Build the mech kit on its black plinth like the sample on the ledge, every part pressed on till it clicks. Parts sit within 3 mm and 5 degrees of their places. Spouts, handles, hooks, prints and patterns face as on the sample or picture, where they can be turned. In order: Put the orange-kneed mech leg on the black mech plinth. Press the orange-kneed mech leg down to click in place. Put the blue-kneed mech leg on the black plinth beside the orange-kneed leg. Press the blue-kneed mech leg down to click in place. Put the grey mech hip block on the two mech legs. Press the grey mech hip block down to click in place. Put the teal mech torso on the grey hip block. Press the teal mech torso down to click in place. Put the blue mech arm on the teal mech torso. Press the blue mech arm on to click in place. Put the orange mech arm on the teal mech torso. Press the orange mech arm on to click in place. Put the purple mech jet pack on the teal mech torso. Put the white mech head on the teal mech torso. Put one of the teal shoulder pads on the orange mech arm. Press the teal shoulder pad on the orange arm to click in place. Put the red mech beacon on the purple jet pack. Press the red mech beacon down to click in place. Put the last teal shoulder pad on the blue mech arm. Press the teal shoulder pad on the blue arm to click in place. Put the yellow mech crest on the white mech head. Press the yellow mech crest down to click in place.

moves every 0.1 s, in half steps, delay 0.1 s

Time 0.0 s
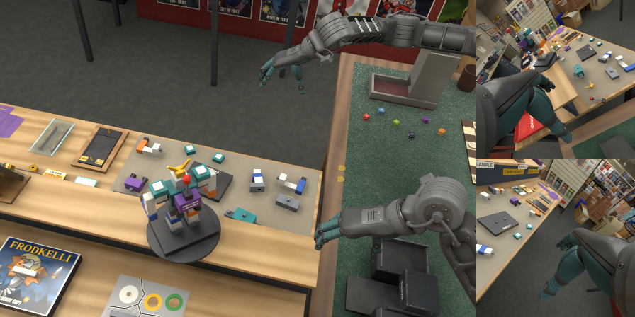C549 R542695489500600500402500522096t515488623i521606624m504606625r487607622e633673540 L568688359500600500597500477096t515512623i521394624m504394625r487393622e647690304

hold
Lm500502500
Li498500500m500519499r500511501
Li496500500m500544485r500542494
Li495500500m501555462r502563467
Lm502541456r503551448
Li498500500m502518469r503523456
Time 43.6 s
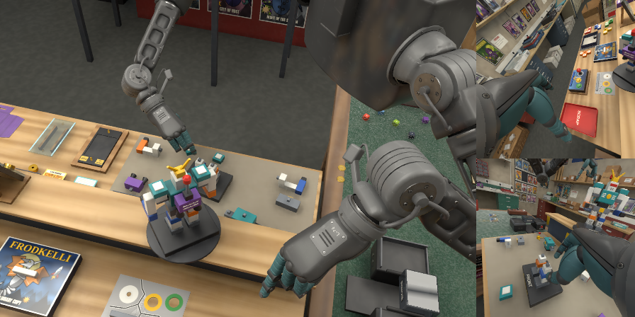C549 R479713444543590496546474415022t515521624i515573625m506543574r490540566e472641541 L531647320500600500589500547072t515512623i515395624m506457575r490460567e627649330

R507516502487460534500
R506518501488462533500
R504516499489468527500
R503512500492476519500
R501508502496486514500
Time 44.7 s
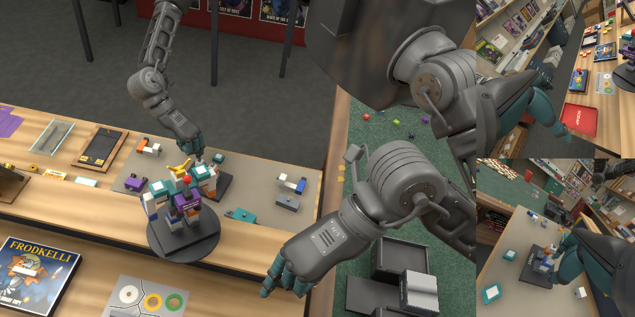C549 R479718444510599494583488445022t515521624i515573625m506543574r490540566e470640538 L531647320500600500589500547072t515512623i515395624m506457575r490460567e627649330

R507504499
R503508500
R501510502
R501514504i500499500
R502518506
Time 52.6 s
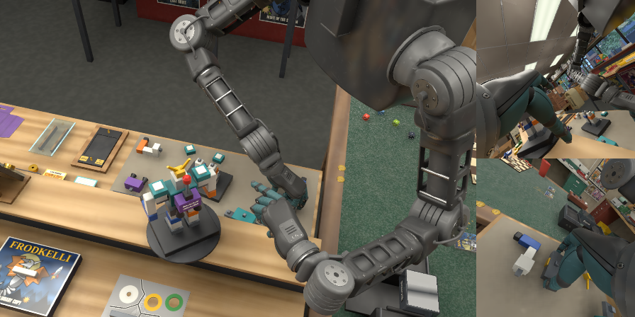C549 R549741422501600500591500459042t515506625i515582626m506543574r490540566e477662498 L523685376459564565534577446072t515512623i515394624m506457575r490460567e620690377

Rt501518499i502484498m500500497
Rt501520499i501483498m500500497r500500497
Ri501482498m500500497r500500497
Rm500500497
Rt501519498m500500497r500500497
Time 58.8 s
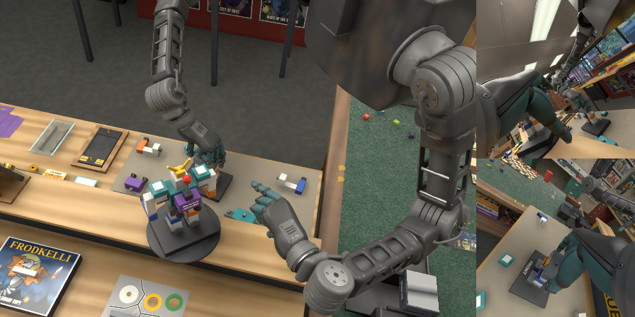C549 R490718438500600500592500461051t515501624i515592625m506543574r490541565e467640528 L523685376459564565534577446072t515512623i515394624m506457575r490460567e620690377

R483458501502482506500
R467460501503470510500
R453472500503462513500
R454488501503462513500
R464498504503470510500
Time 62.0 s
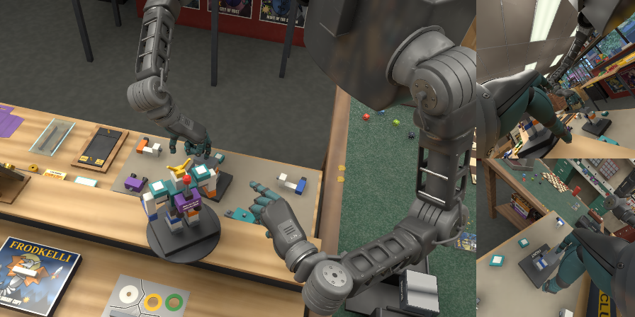C549 R479713439494600499600506495052t515501624i514592625m506543574r490540566e464636521 L523685375459564565534577446072t515512623i515394624m506457575r490460567e620690377

hold
R506542511i505500502
R506544511
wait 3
R506534511i504499501
R505522506
R504508502i504500500
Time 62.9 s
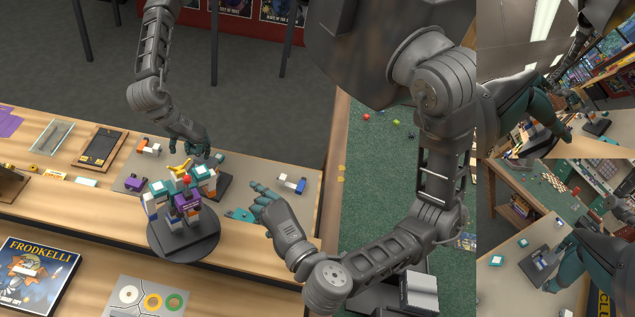C549 R479713439494600499600506495052t515501624i515592626m506543574r490540566e464636520 L523685375459564565534577446072t515512623i515394624m506457575r490460567e620690377

R503494497
R503482500
R501472502
R500478500i498500500
Ri496500500
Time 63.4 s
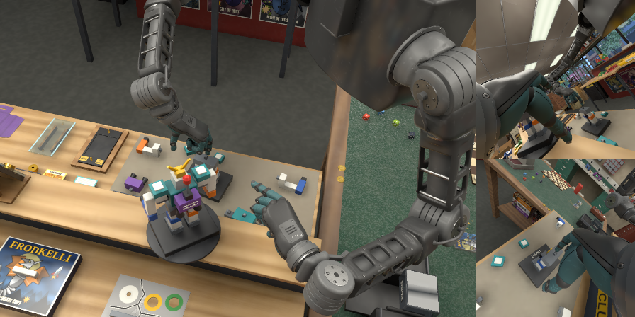C549 R480709439489599501599511495051t515501624i519592626m506543574r490540566e463633520 L523685376459564565534577446072t515512623i515394624m506457575r490460567e620690377

hold
hold
R500486500t500505500i500496500
R503472500499500498500i500491500
R511460504491504492500t500505500
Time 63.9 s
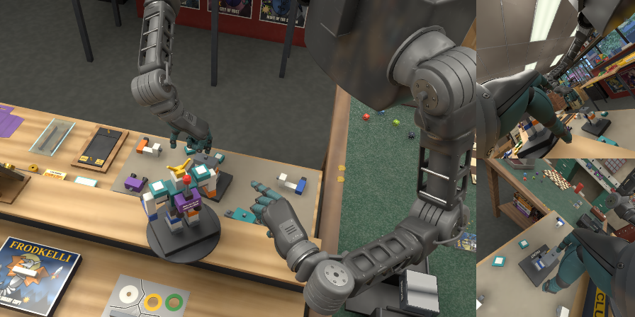C549 R480707439488599501599512496050t515502624i515591626m506543574r490540566e463632520 L523685376459564565534577446072t515512623i515394624m506457575r490460567e620690377

R522460511483506483500t500505500i500498500
R532474517473512470500i500498500
R541492518464516462500t501500500i500501500
R547506519460522458500t500504500i500495499m500500499
R549510519462526457500t500502500i500499500m500501500
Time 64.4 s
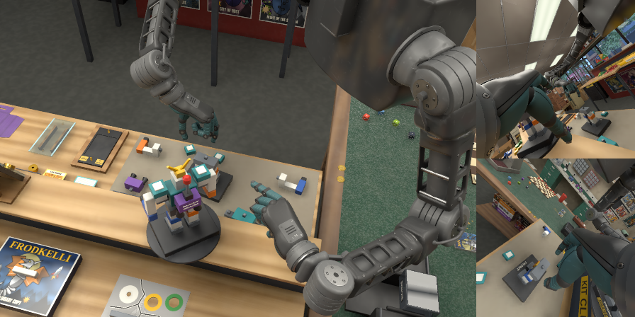C549 R487699441506598483599491487040t515509624i515584626m506543574r490540566e467634534 L523685376459564565534577446072t515512623i515394624m506457575r490460567e620690377

R551514518463530458500t500507500i500495500m500500499
R554516515467534460500t500501500i500501500m500500501
R553518511471538462500t500499500
R549518506474542462500
R545518501478544461500
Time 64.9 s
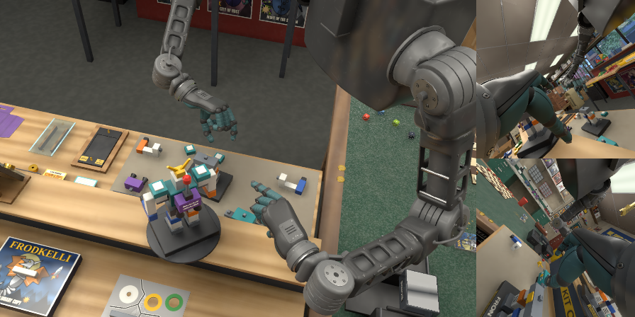C549 R501702443530581449582451470035t515512624i515582625m506543574r490540566e479641553 L523685376459564565534577446072t515512623i515394624m506457575r490460567e620690377

R543516496484546462500
R537514488489550462500
R533514483495550463500
R528514477502550465500
R521514469508550465500
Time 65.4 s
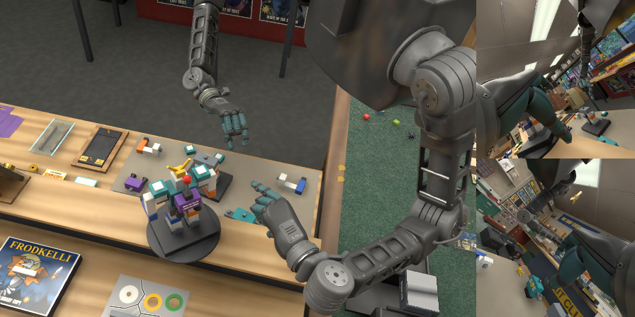C549 R511705441527563427542425450037t515511624i515582625m506543575r490540566e492648562 L523685376459564565534577446072t515512623i515394624m506457575r490460567e620690377

R512512461515550464500
R506512456522546464500
R499510446528542464500
R492510440533538465500
R484512433539534465500
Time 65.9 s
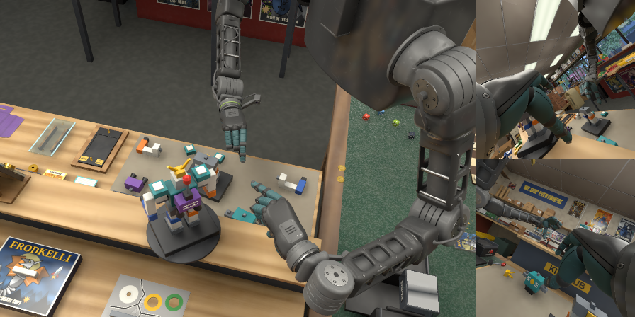C549 R514709430517568429493429430037t515511624i515582625m506543575r490540566e504660564 L523685376459564565534577446072t515512623i515394624m506457575r490460567e620690377

R477514428542528466500
R473518424543522464500
R473522424545516463500
R481524433544508466500e474548397
R489526446540502470500
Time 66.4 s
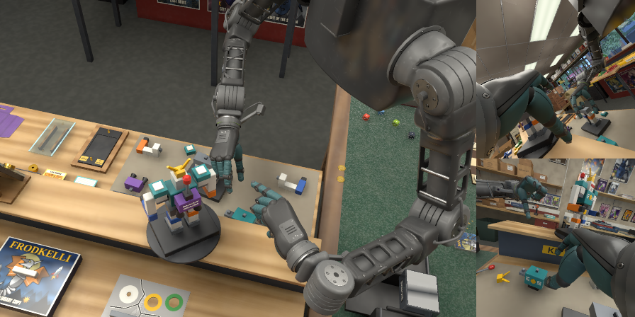C549 R509714412528584453458467415037t515511624i515583625m506543575r490540566e510679546 L523685376459564565534577446072t515512623i515394624m506457575r490460567e620690377

R498526466532500476500
R502524480522500482500
R502514490512498490500
hold
hold
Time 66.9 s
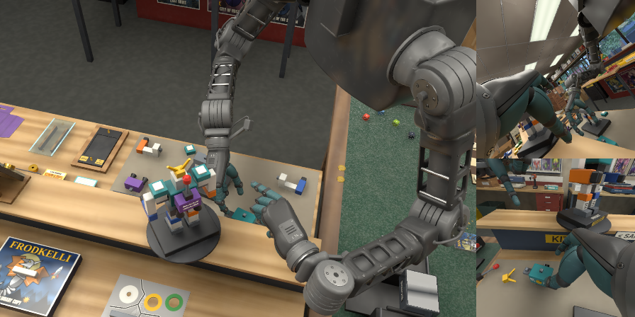C549 R509719405545586475454498411037t515511624i515583625m506543575r490540566e505683529 L523685376459564565534577446072t515512623i515394624m506457575r490460567e620690377

hold
hold
hold
R507512499
R516526497
R523536494502498499500
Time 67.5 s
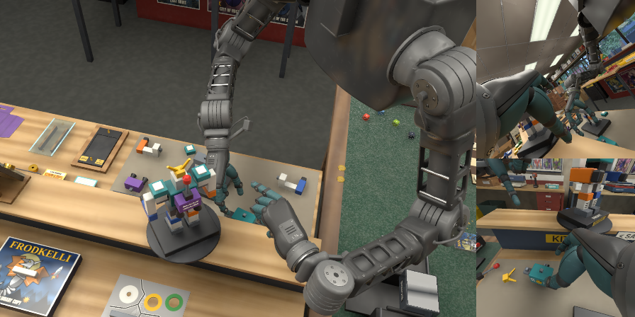C549 R510720404545586475455498411037t515511624i515583625m506543575r490540566e505683529 L523685376459564565534577446072t515512623i515394624m506457575r490460567e620690377

R525536492
R521538491
R521534491
R515528493
R509518495
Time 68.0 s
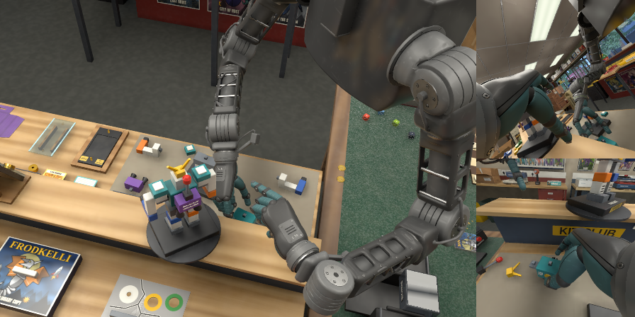C549 R516729403546586476456499410037t515511624i515583625m506543575r490540566e509686526 L523685376459564565534577446072t515512623i515394624m506457575r490460567e620690377

R503510497
hold
hold
hold
Rt500505500i500495500
hold
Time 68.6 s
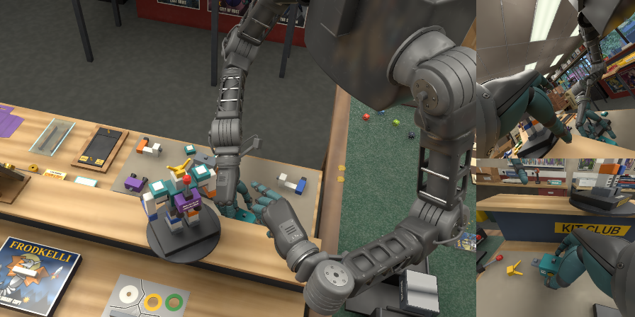C549 R517732402546586476455499410037t515511624i515582625m506543575r490540566e510687526 L523685376459564565534577446072t515512623i515394624m506457575r490460567e620690377

Ri500495500
Rt500504500i500495500
Rt500504500i500495500
Rt500504500i500495500
Rt500504500i500495500
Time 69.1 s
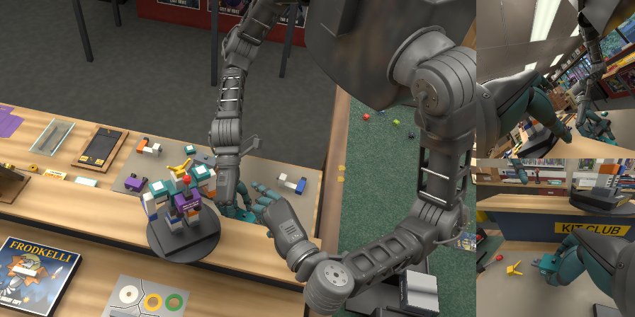C549 R517732402546586476455499410026t515518624i515574625m506543575r490540566e510687526 L523685376459564565534577446072t515512623i515394624m506457575r490460567e620690377

Rt500504500i500495500
Rt500504500i500499500
Rt500504499i500496499m500500499
Rt500510498i501489498m500500497r500500498
Rt501516496i502482495r500500497
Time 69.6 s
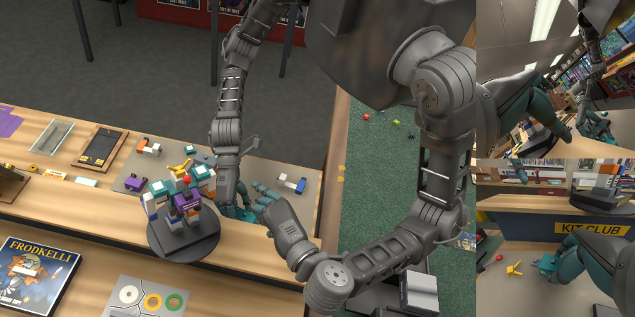C549 R517732402546586476455499410022t515521624i515572625m506543574r490540566e510687526 L523685376459564565534577446072t515512623i515394624m506457575r490460567e620690377

Rt501516496m500500497
Rt501518496i502482495m500500497r500500497
Ri502484496m500500497r500500497
Rm500500497
Rm500500497r500500497
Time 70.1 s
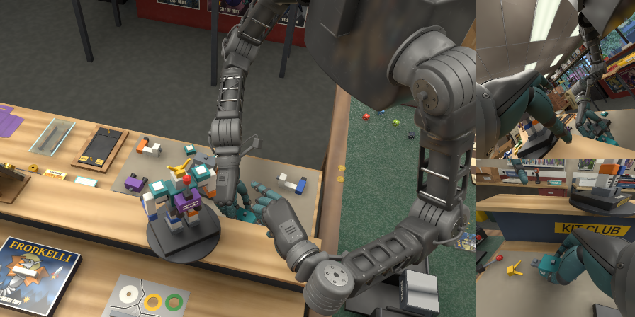C549 R517732402546586476455499410020t516521624i515569625m507543569r490540561e510687526 L523685376459564565534577446072t515512623i515394624m506457575r490460567e620690377

R500494500
R500480500m500500497r500501497
R495456504500500500500
R489430512
R478408526500498500500i503483496m500501498r500501499
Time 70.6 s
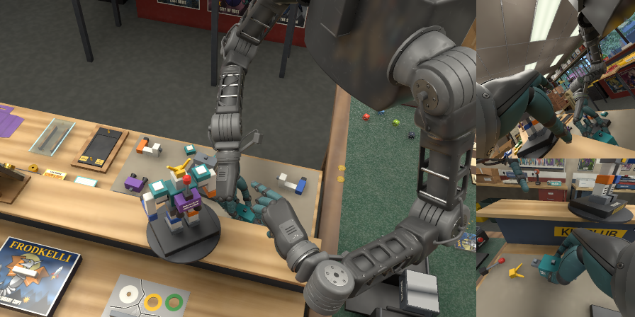C549 R516726403546586476455499411020t515522624i515569625m507543565r490541557e510686526 L523685376459564565534577446072t515512623i515394624m506457575r490460567e620690377

R464396545
R452394561500498500500
R445398571503496500500
R440410578
R434426586502494499500
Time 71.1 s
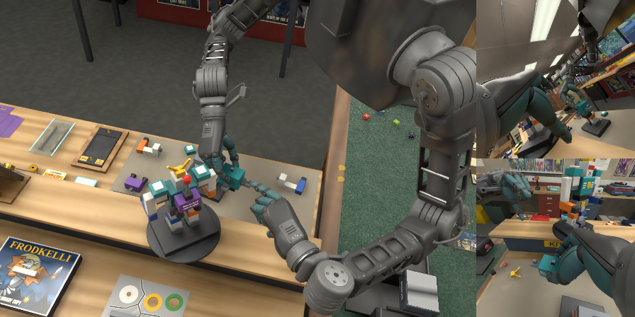C549 R505700417546586478457500410020t515522624i516569625m507544563r490542556e500677537 L523685376459564565534577446072t515512623i515394624m506457575r490460567e620690377

R432456590500494500500
R434490586500496500500
R450522568502496499500
R471542540
R487538516
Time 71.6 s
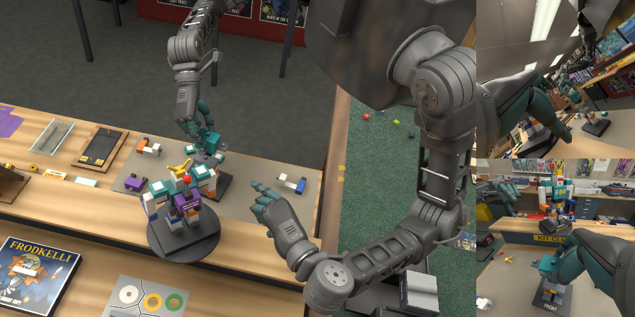C549 R490695437547586481461501408020t515522624i516569625m507544563r490542556e495660556 L523685376459564565534577446072t515512623i515394624m506457575r490460567e620690377

R495522504
R500506500501500502500
hold
hold
hold
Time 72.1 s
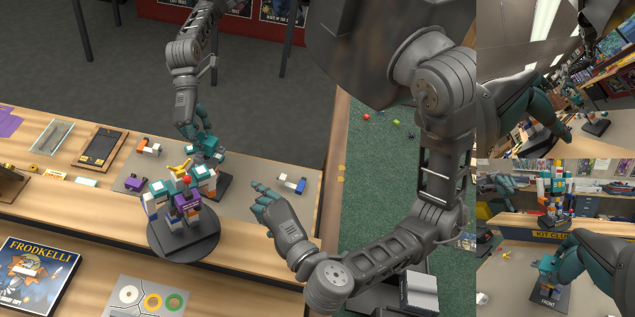C549 R489699438547586481461501408020t515522624i516569625m507544563r490542556e496659558 L523685376459564565534577446072t515512623i515394624m506457575r490460567e620690377

R498502501501500494500
R496504501502502490500
R496510501504502492500
R498512501
R500512500
hold
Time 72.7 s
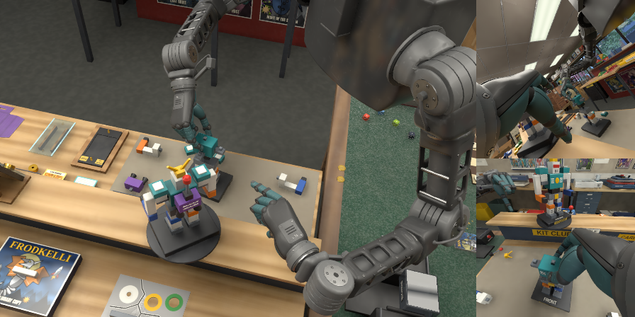C549 R489701438551584482460504408020t515522624i516569625m507544563r490542556e496660557 L523685376459564565534577446072t515512623i515394624m506457575r490460567e620690377

R500502500
hold
hold
R501502502
hold
R503504500
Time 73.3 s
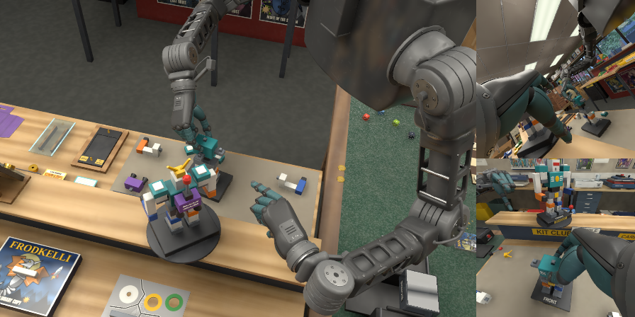C549 R489702438551584482460504408020t515522624i516569625m507544563r490542556e496660557 L523685376459564565534577446072t515512623i515394624m506457575r490460567e620690377

R502506499t503518496m500501499r500501499
R500508500
R498508501
R500508500
R500508500
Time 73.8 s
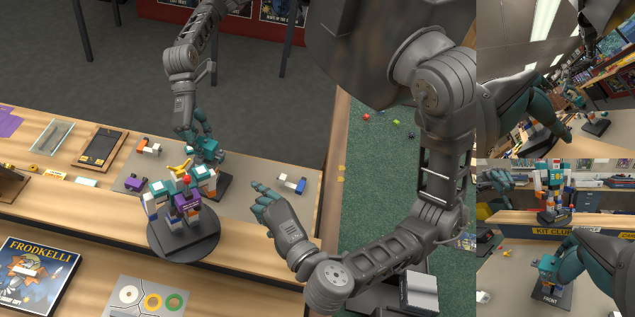C549 R489703438551584482460504408021t516522624i516569625m507545562r490543555e497661557 L523685376459564565534577446072t515512623i515394624m506457575r490460567e620690377

hold
hold
hold
R500500500t501509498i501491498
Rt499500500i500499500
Rt500498500i500502500
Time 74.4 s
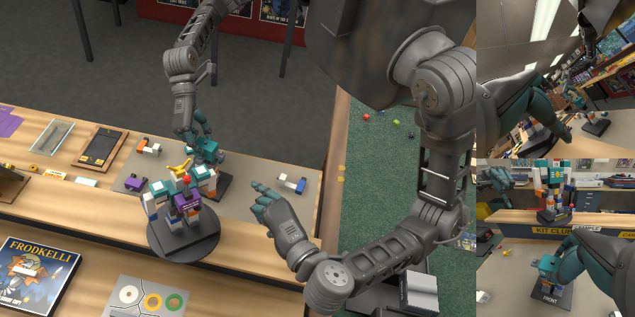C549 R489704438551584482460504408021t516521624i516570625m507545562r490543555e497661557 L523685376459564565534577446072t515512623i515394624m506457575r490460567e620690377

Rt500496500i500504500
Rt500493500i500508500m500499503r500499503
Rt499494500i500508500m500498507r500499505
Rt499497500i499505500m500498507r500499505
Rt499500500m500499507r500499505
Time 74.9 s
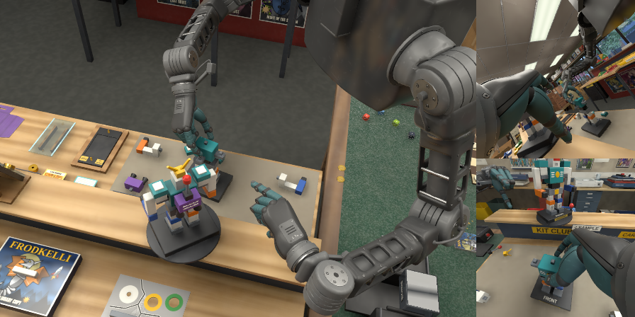C549 R489704438551584482460504408032t516514624i516579626m507544567r490542559e497661557 L523685376459564565534577446072t515512623i515394624m506457575r490460567e620690377

Rm500500505r500499505
R501500502r500499504
R501494502m500501502r500499503
R500482500
R499472498498494504500
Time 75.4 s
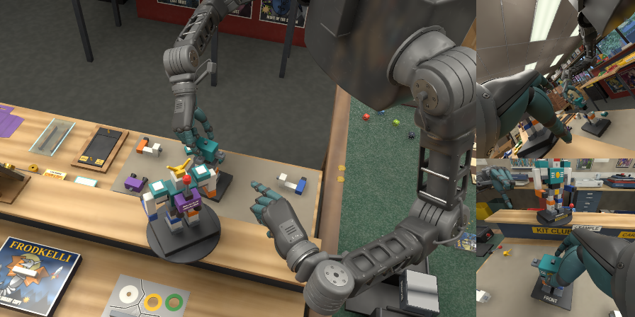C549 R489704439551584482460504408032t515515624i515579625m507544574r490540565e497661557 L523685376459564565534577446072t515512623i515394624m506457575r490460567e620690377

R498464501498484510500
R498468507497472515500
R495478509495460522500
R495490509493454526500
R496496511495452528500
